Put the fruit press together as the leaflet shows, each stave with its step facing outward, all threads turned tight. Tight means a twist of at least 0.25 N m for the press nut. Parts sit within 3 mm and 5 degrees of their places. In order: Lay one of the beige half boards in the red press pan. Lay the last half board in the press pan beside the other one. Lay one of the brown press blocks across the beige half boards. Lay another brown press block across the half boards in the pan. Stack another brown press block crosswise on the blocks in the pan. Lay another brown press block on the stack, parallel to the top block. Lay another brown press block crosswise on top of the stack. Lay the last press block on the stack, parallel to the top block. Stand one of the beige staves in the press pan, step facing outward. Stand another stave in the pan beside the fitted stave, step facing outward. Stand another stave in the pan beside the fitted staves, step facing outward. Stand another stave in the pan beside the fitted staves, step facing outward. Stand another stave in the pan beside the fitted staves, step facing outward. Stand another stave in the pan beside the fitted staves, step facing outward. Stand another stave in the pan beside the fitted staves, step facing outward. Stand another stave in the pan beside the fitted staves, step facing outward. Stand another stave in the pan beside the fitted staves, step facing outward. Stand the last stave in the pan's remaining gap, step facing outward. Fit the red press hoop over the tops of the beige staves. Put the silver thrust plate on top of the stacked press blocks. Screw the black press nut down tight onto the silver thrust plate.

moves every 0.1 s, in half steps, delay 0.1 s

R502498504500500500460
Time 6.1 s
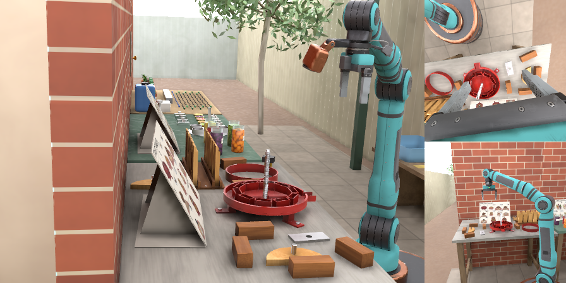C514 R602555617500600500523500403110

R500502500500504500460
R496508495500508500460
R488522484498518501460
R477538471498530501477
R467560456498546501500
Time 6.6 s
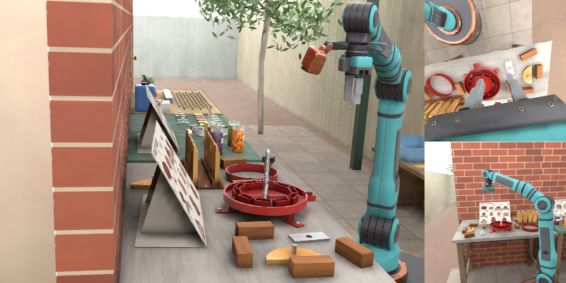C514 R600559615500600500514500401044

R457578443496560500500
R450592433496570500500
R446596430496574500500
R445600427496576500500
R445602427496576500500
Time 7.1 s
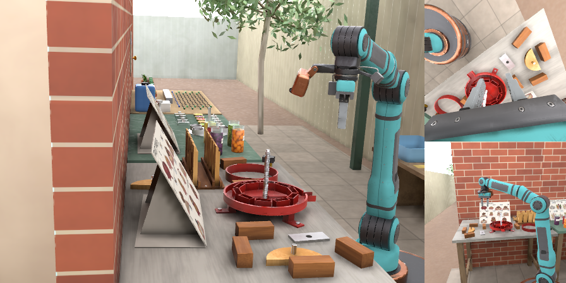C514 R591575602500600498472498404044

R445602427496576500500
R445602427496576500500
R442602426495576498500
R442602426495576498500
R442602426495576498500
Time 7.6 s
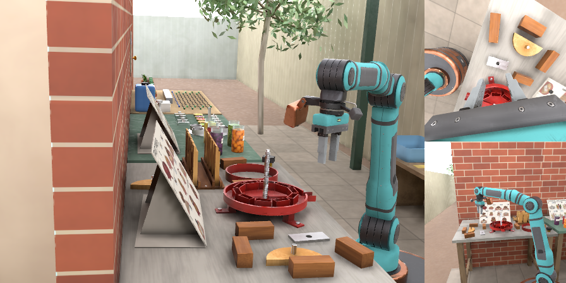C514 R578599585499600495423496436044

R445600427495576498500
R445600427494576496500
R445600427494576496500
R443602428494576496500
R445600427494576496500
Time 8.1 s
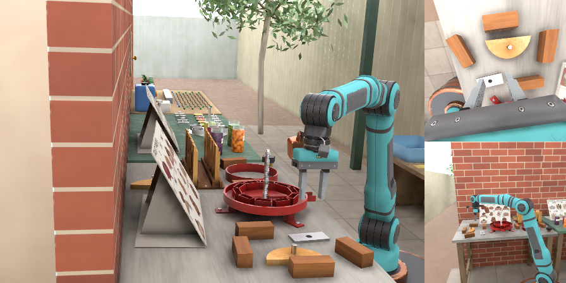C514 R567620569498600493401497486044

R448592434494570496500
R456578441494560496500
R466560457495546498500
R477540471496532497500
R488522484497518499500
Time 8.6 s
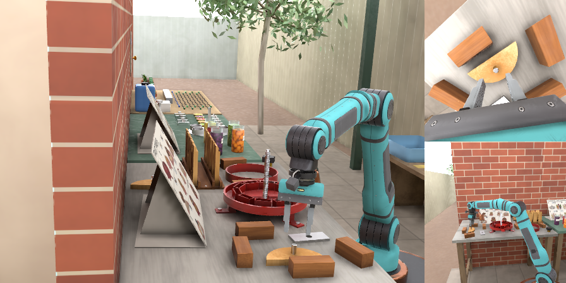C514 R558636557497600491404499527044

hold
hold
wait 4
R502494504
hold
R502494504500502500500
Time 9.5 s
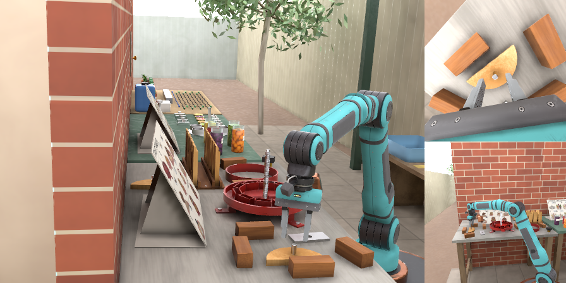C514 R557638556497599490405500530044

hold
hold
hold
R503504501
R503514501
R503530501500498500500
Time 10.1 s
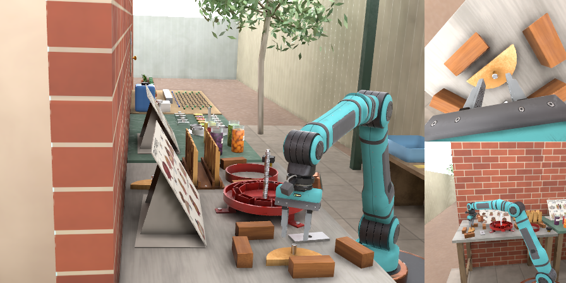C514 R557638556497599490405500531044

R503540501
R503540501
R503532501
R501518502
R502508504500500500460
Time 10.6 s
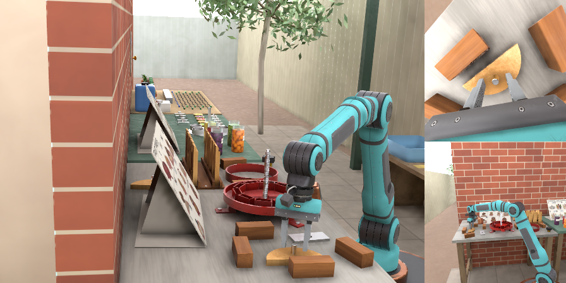C514 R557645556497599490405500530044

R501500502500500500460
R501496502500500500460
R501496502500500500478
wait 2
R502494504
R502484504
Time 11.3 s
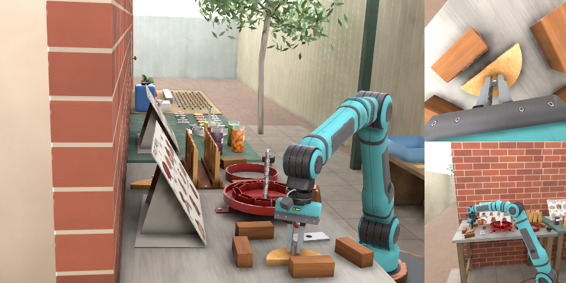C514 R557646556497599490405500530013

R502468504
R500440509
R499414521
R496388542
R494376565
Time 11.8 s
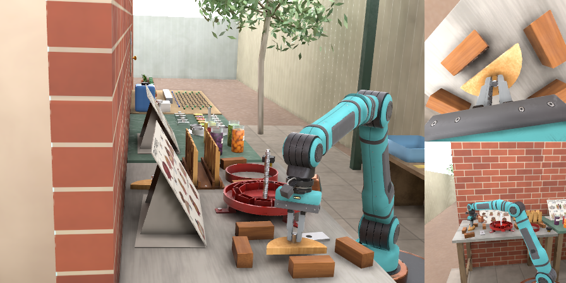C514 R557635559497600491405500530013

R490376589
R487384606
R484396619
R484406628
R483414635
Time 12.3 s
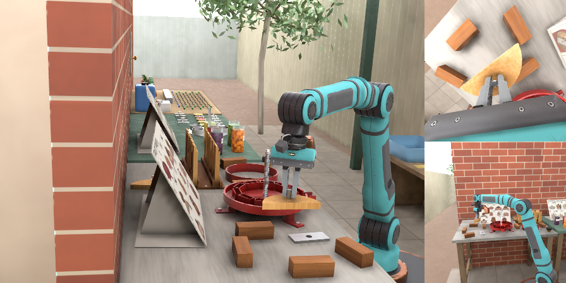C514 R554614577497599490405500530013

R483420639500498500500
R482426642
R481432645
R482438646
R483440648
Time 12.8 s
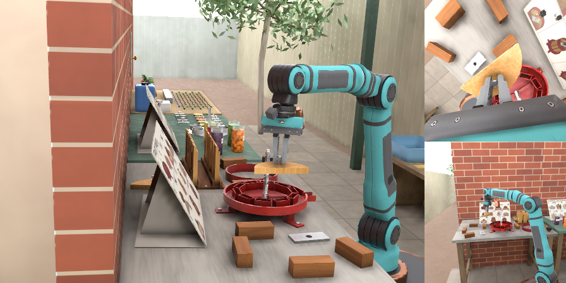C514 R549598608497599490404501529013

R482446651
R482452651
R481464654
R481478654501498502500
R484500646
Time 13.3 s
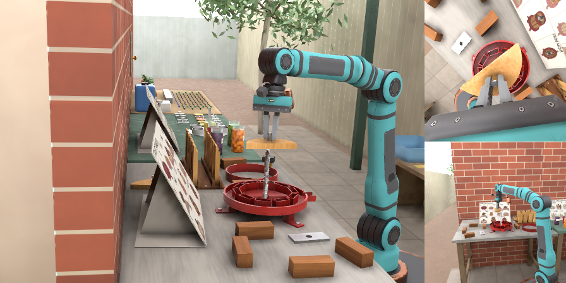C514 R545589635498599489404501529013

R487524633
R491560605
R496590573
R501620535
R507636505
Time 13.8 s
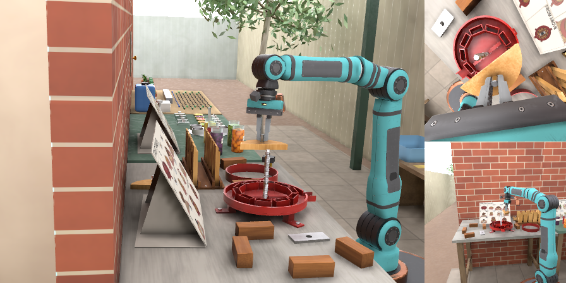C514 R543602658497599489404500528013

R510632484
R510616475
R510586475
R508558480
R506530490
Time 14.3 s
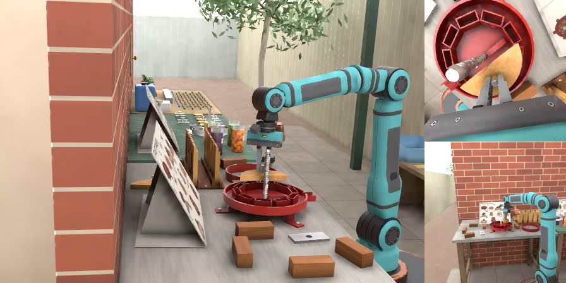C514 R544625654497599490404500528013

hold
hold
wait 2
R503498496500498500500
R503502492
R503506492
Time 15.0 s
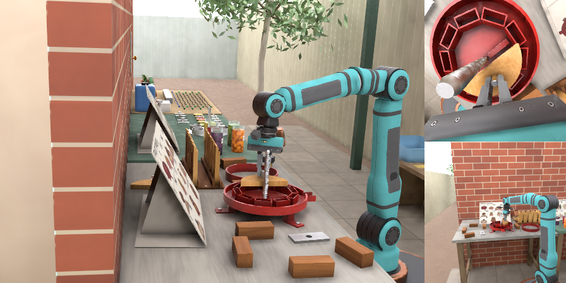C514 R545626653497599490404500528013

R503508496
R502510499
R501510502
R501512502
R501512502
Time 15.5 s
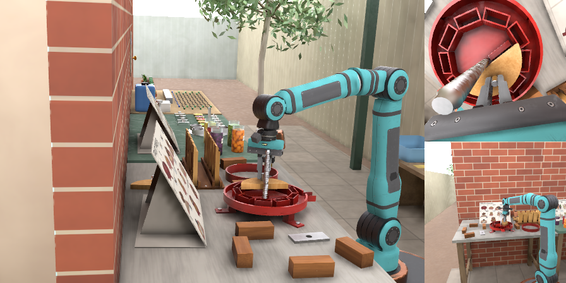C514 R545629652497599490404500527013

R503512501
R503512501
R503512501
R501512502
R501512502
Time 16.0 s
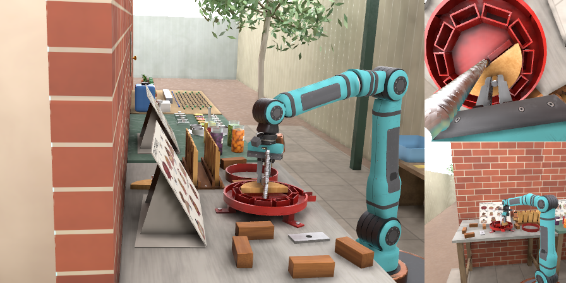C514 R545632652497599490404500527013

R501512502
R502512504
hold
hold
R503498501
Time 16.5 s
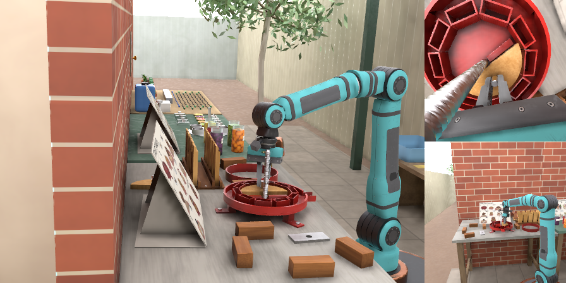C514 R545635652497599490404500527013

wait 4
R500500500
hold
hold
R501496502
hold
hold
hold
R503498501500500500515
hold
hold
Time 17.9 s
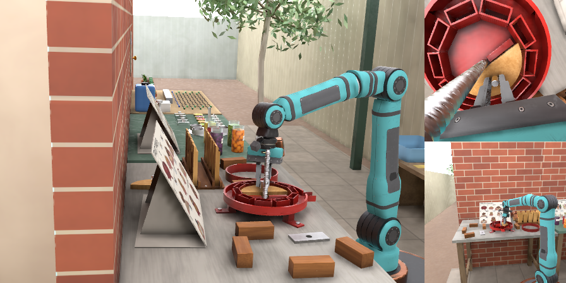C514 R545635652497599490404500527028

hold
R501494502
R501486502
R501468502
R499438503
R494408505498498501500
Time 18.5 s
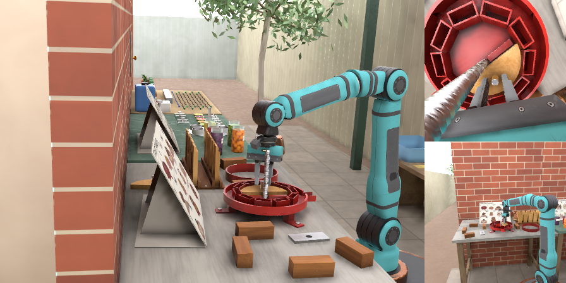C514 R545632652497599490404500527028

R478380510
R459368520496496500516
R429376532493494499500
R401394544491492500500
R379422552491490500500
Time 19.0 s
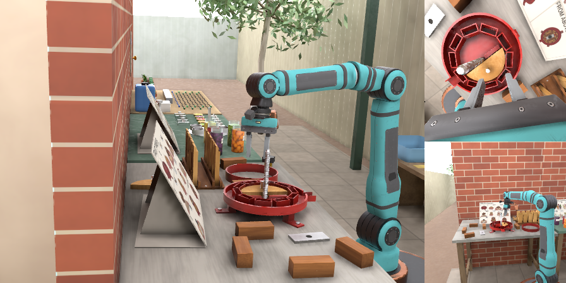C514 R537609655497599487403501525044

R366446558489488501500
R359470562489488501500
R356488565487486502500
R353502564487488502500
R353512564488488503500
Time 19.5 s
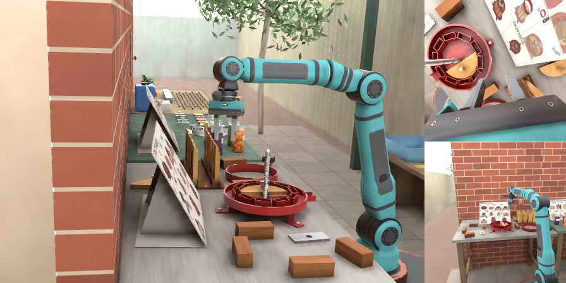C514 R509600666499598480401502516044

R355520564488488503500
R357528563488488503500
R358536564488488503500
R361546561488488503500
R366558558490490503500
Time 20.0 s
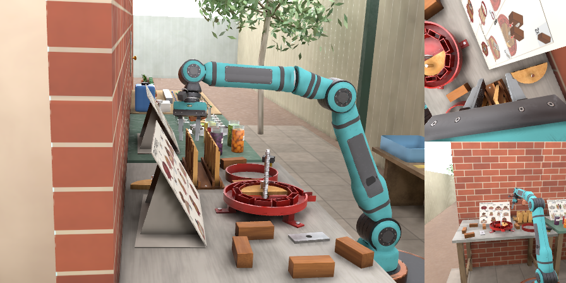C514 R476606680500596471400502506044

R375572554490490503500
R388590550491490504500
R405606542491492504500
R431612531
R454608520496498502500
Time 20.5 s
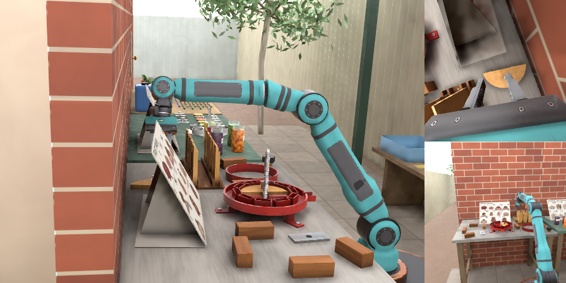C514 R453625689501594465400501499044

R477586511498498501500
R491558504
R498530501
hold
hold
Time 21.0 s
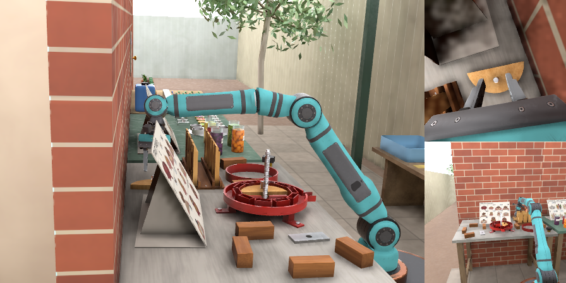C514 R450638691501593464400500498044

hold
hold
R502498499
hold
R501498497
hold
R503496496
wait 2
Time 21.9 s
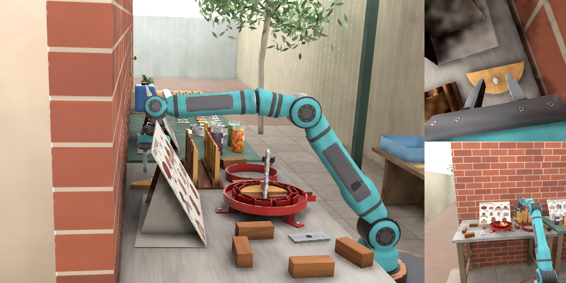C514 R450638690501593464400500498044

hold
R502498499
R503506501
R503514501
R503528501
R501536502
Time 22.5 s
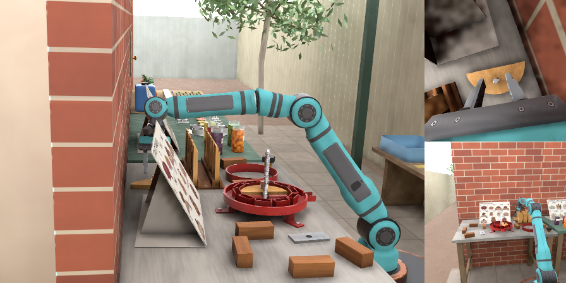C514 R450639690501593464400500498044

R503536501
R503530501
R502516499
R502506499501500502460
R502500499501500502460
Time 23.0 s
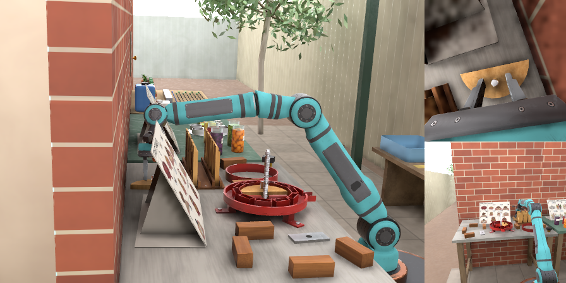C514 R450646691501593464400500498036

R502498499500500500464
hold
R502496499
R502486499
R502470499
R504440500
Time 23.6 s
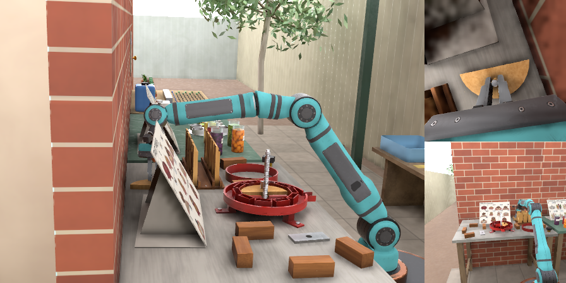C514 R450645690501593464400500498013

R506410499501498502500
R511378499502494504500
R518358500503490505500
R529348499503482507500
R542348500507474510500
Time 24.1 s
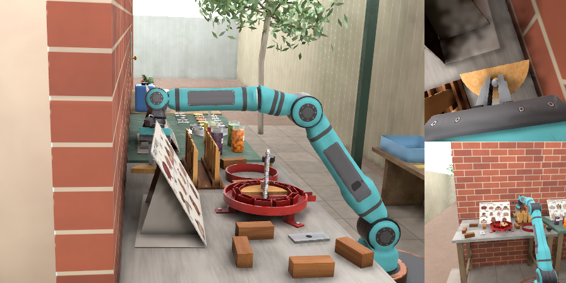C514 R451625691500594465400499495013

R560354500509462514500
R578366500512450516500
R596390500514440520500
R606414500517432521500
R614444500519426520500
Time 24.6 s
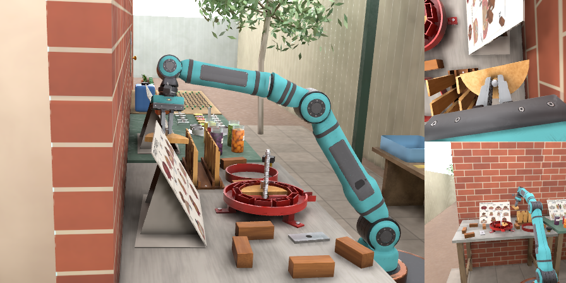C514 R465598691500596472408489463013

R615466500520424519500
R614482496519422517500
R612490492520422515500
R608494483520422513500
R604494476520422510500
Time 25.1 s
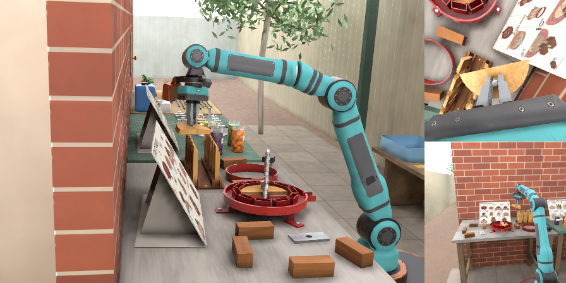C514 R488593690499599486442488419013

R601492465520422508500
R597490457519422506500
R592488447518422505500
R588486439519422502500
R583482429518420500500
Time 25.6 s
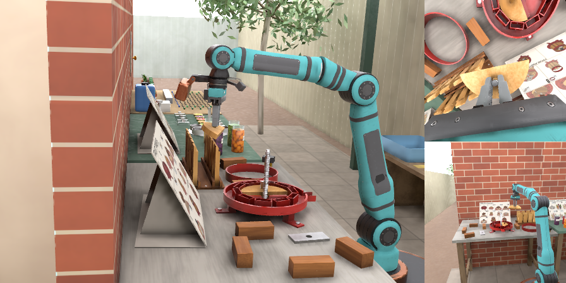C514 R508592683498600499495498400013

R581482420519420498500
R577478411518422496500
R574478404520422495500
R569476395519422493500
R566476388518422491500
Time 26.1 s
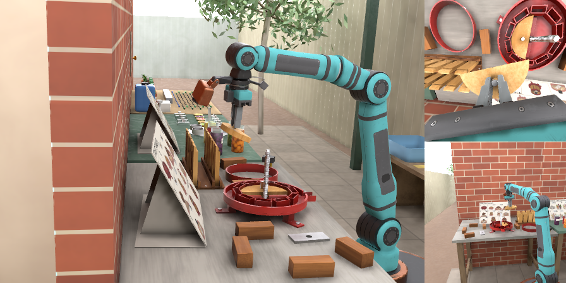C514 R524588665496599511550512414013

R562476381518422487500
R560480380519424484500
R560490380519424484500
R558502385518424482500
R558522394517424481500
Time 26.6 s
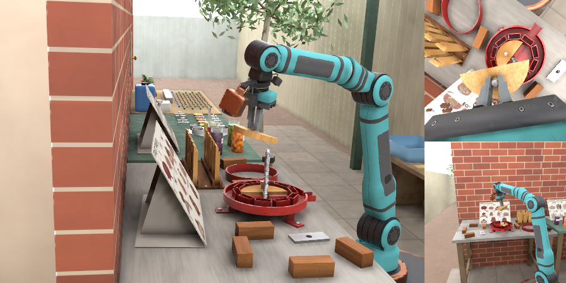C514 R536585641495597523589515456013

R553546408519428480500
R547578433517436481500
R540606458515444481500
R528628489511458486500
R519638511507470488500
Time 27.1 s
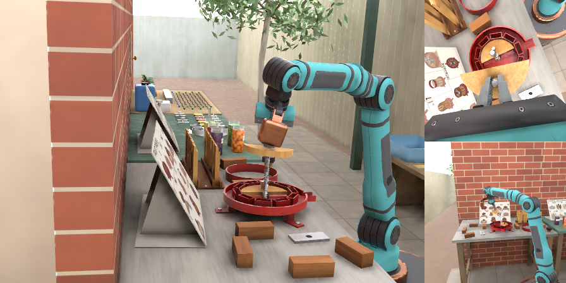C514 R546599625494594534600505503013

R511630528503482492500
R506614535502488495500
R504584531
R502556523
R500530513
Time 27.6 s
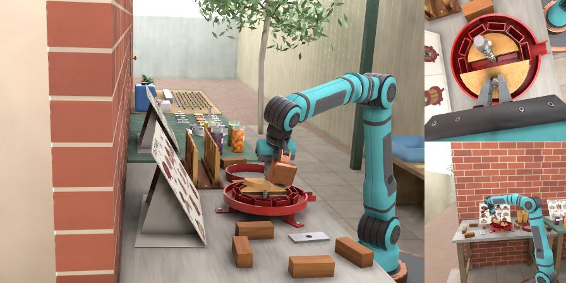C514 R548623630495593536599499515013

hold
hold
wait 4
R503496505
hold
hold
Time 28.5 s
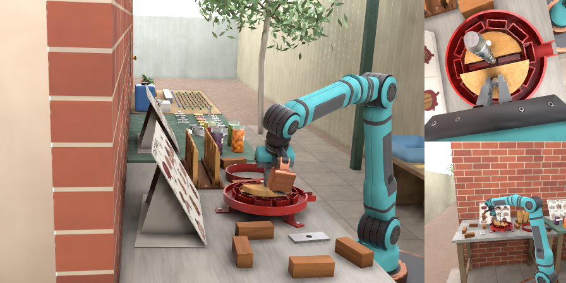C514 R548626631495593536599500515013

hold
R501496502
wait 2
R500496504
R500498509
R499502512
R501506511501498502500
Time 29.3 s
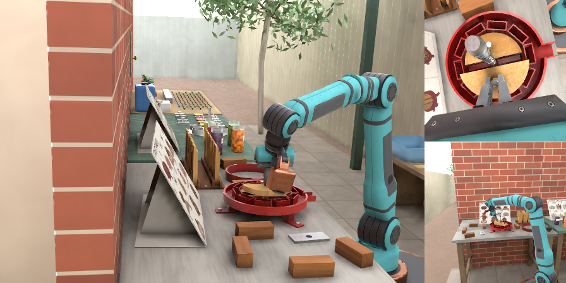C514 R547626632495593536599500515013

R501508506
R502510504
R501510502500500500500
R502510504
R502510504
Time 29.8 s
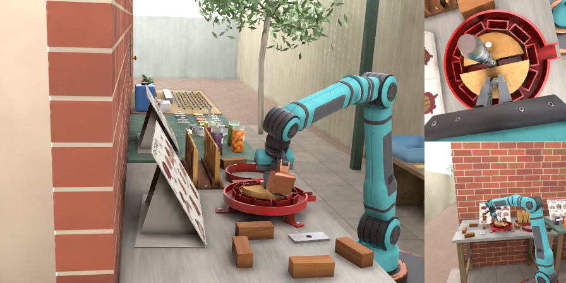C514 R547629633494593536599500516013

R502510504
R501510502
R501512502
R503512501
R503512501
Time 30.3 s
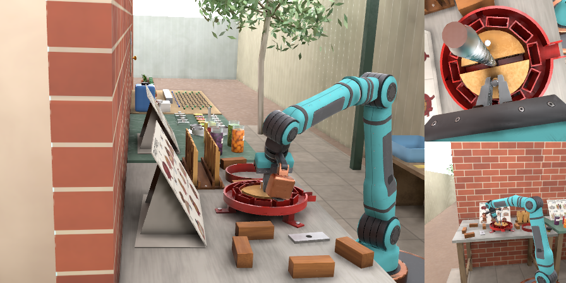C514 R547632633494593536599500516013

R503510501
R501510502
R501508502
hold
hold
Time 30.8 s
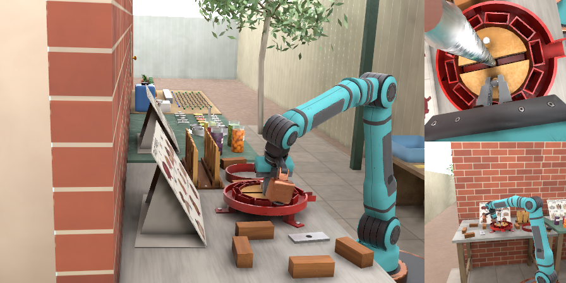C514 R547634633494593536599500516013

R502498504
hold
hold
R501498502500500500515
hold
hold
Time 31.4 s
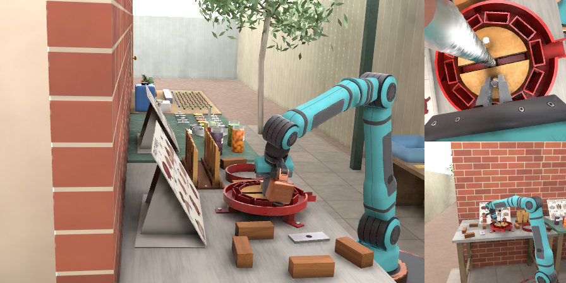C514 R547635633494593536599500516023

hold
R502492504
R502482504
R501468502
R500450496
R496444482496500500500
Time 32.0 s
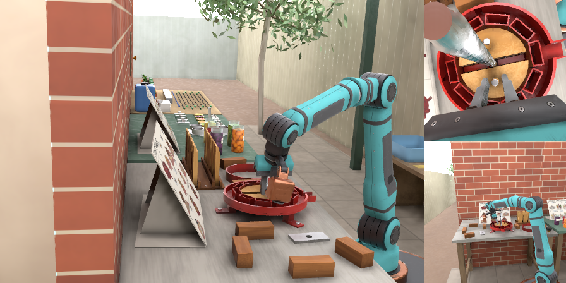C514 R547632633494593536599500516028

R488454457488500499500
R478476426480498496540
R469502395473498495540
R460522373469496495540
R457536361466496494540
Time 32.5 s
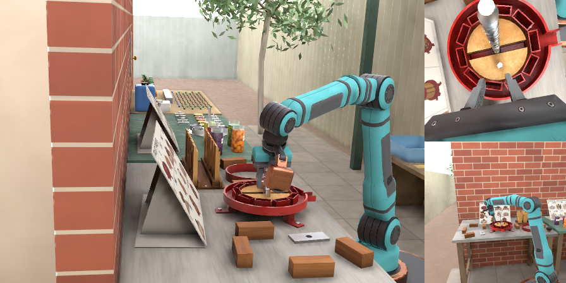C514 R544626620496597526599500517064

R457542361466496494539
R463544373467496496500
R469538395471498496500
R477528425479498497500
R485518452486500498500
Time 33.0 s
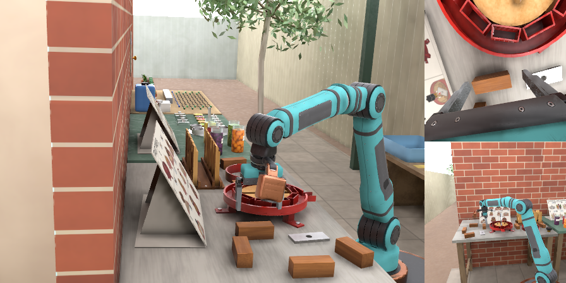C514 R536635594500600505598499519110

hold
hold
hold
hold
R500508500
